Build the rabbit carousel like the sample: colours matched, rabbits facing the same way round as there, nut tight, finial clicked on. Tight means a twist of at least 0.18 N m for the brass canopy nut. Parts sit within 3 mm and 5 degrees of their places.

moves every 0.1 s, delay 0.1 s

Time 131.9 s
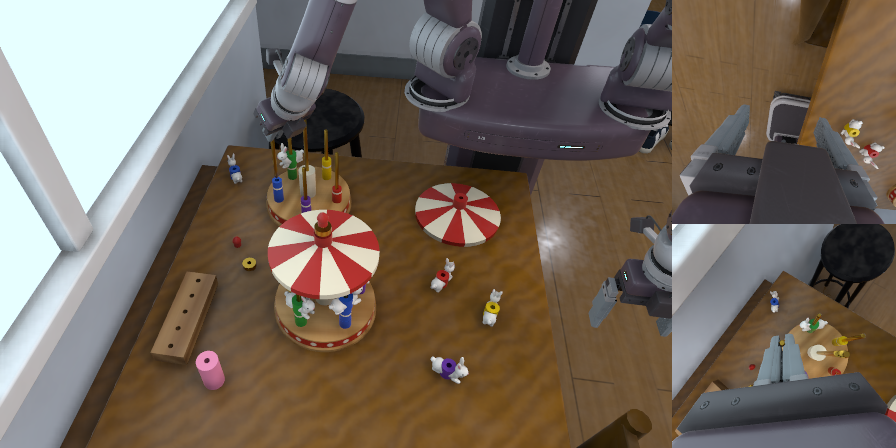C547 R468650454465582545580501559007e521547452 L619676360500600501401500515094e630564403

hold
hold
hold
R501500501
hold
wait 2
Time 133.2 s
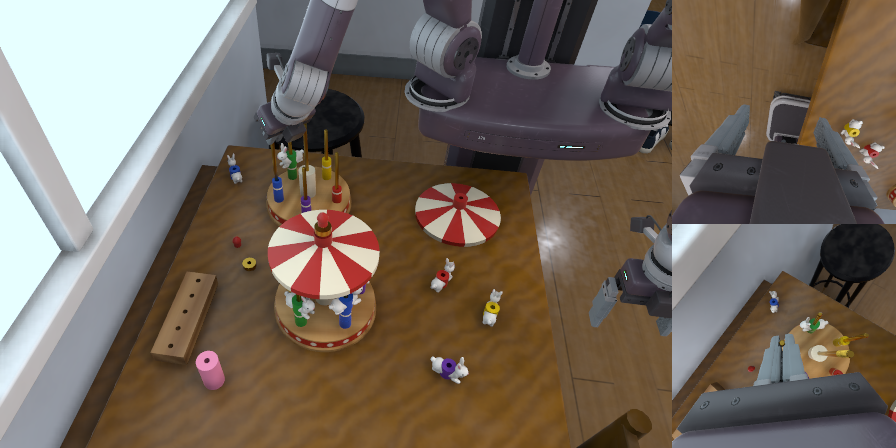C547 R468653455465581547581501559007e520548450 L619676360500600501401500515094e630564403

R501505501
R501505501
R501504501
R501504501
R501504501
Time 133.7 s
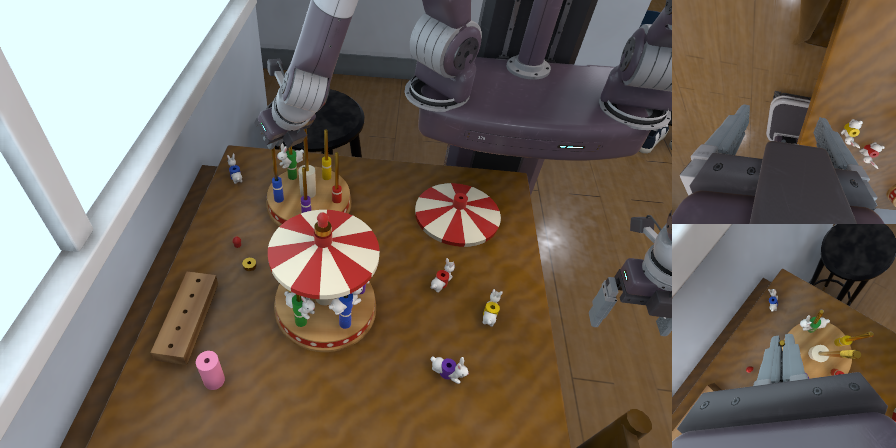C547 R468656455465581547581501559007e518550449 L619676360500600501401500515094e630564403

R501505500
R501505500
R501504501
R501504501
R501504501
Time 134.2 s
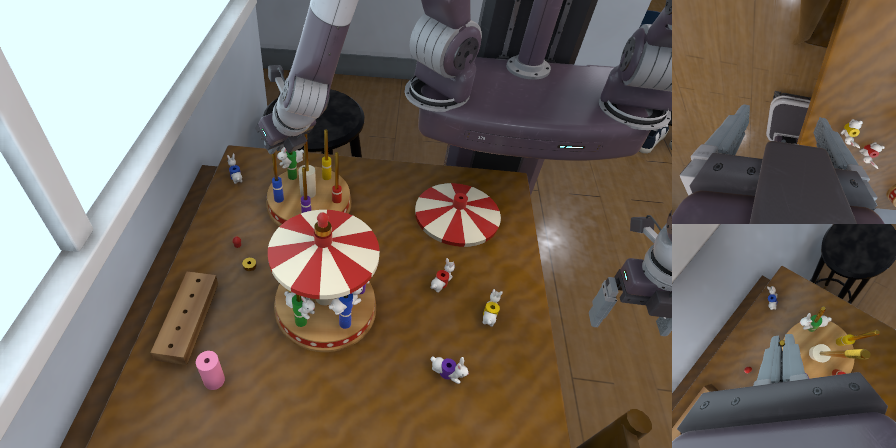C547 R468659455465581546581501559007e517552448 L619676360500600501401500515094e630564403

R501504501
R501504501
R501505501
R501505501
R501504501
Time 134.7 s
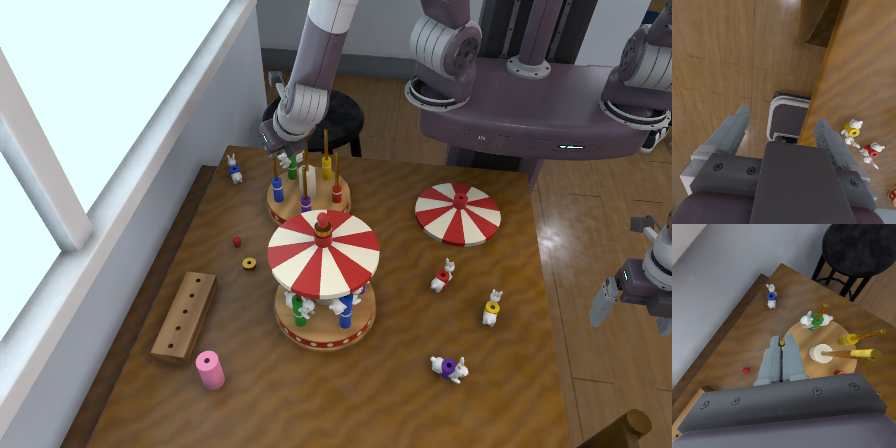C547 R468662455465581547581501559007e515554447 L619676360500600501401500515094e630564403

R501504501
R501504500
R501504500
R501505501
R500505501
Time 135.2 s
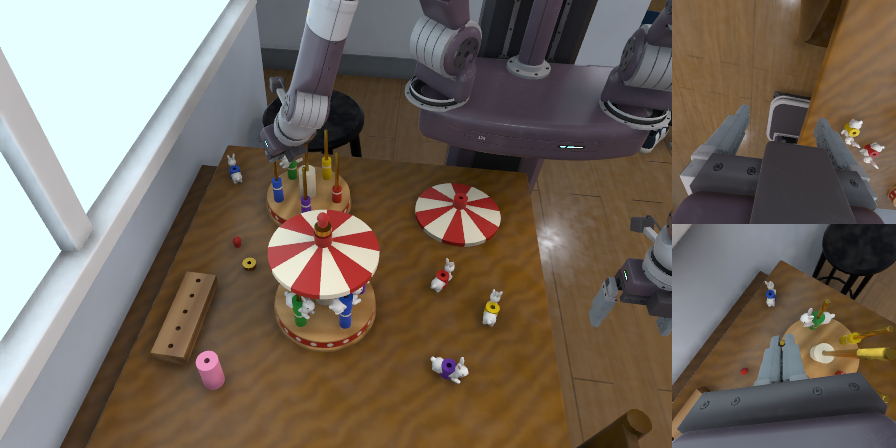C547 R468664455465581547581501559007e514556446 L619676360500600501401500515094e630564403

R500504501
R501504501
R501503501
hold
hold
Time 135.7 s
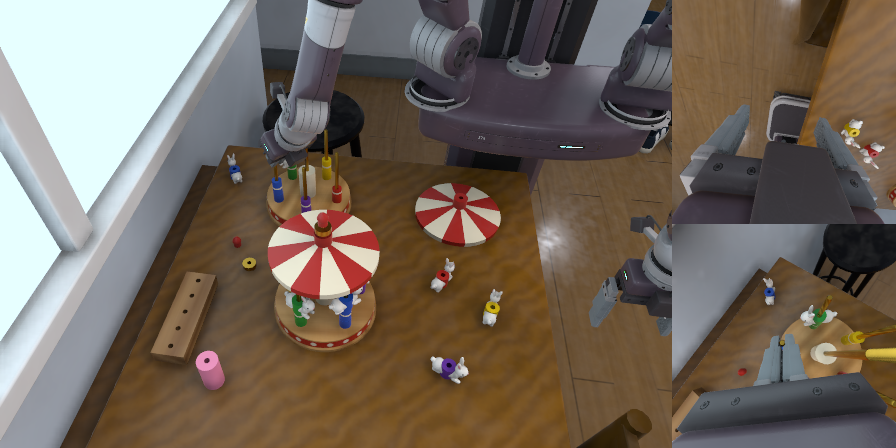C547 R468667455465581546581501559007e512558445 L619676360500600501401500515094e630564403

hold
R501499501500500500513
hold
hold
hold
R504492496
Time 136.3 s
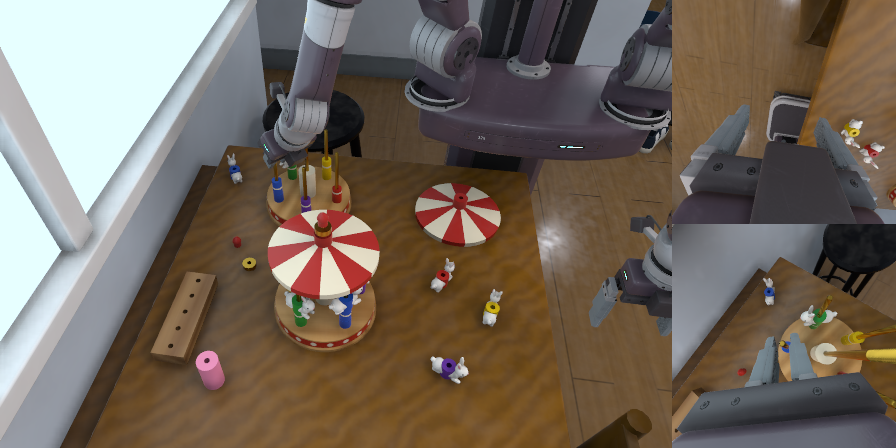C547 R468667455465582547581501559020e512558445 L619676360500600501401500515094e630564403

R509479489499499500500
R514464483498499499500
R517453479497498498500
R517453478497497497500
R516463480497497497500
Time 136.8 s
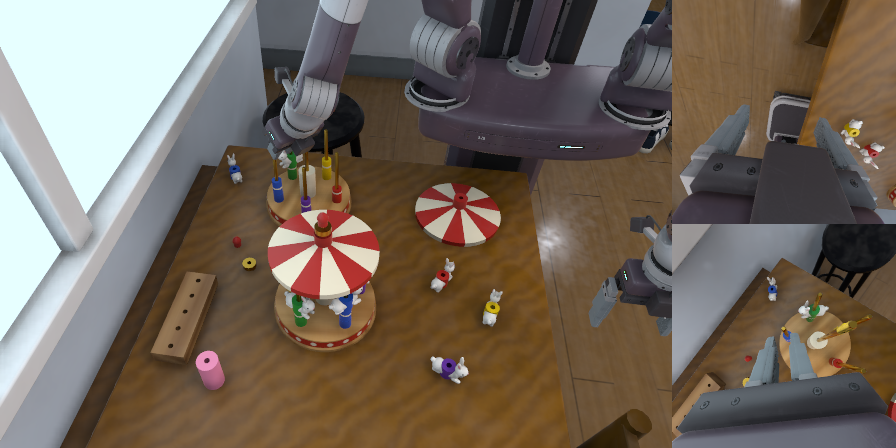C547 R473654448465583544580502560020e522548448 L619676360500600501401500515094e630564403

R521477475496497496525
R530490462494496495500
R539499452493495494500
R543504448493495493500
R544506447493495493500
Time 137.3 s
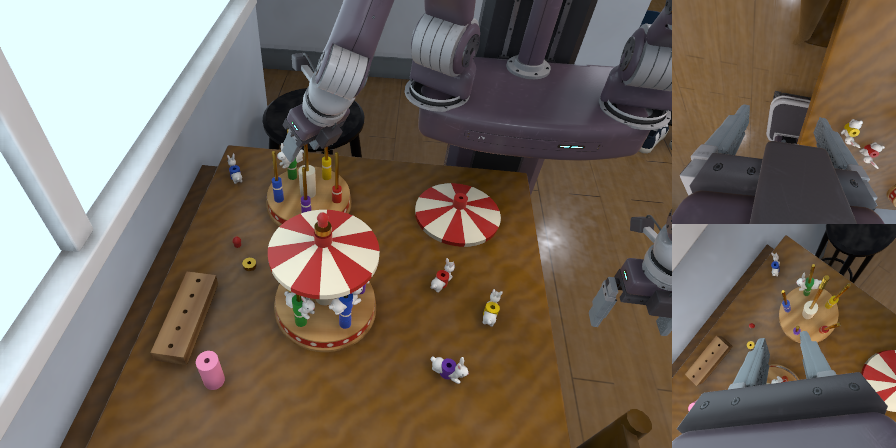C547 R486644430468589534575502566045e533542449 L619676360500600501401500515094e630564403

R544508447493494493500
R544508446493494492500
R544508447493494492500
R544508447493495492500
R545508447493495492500
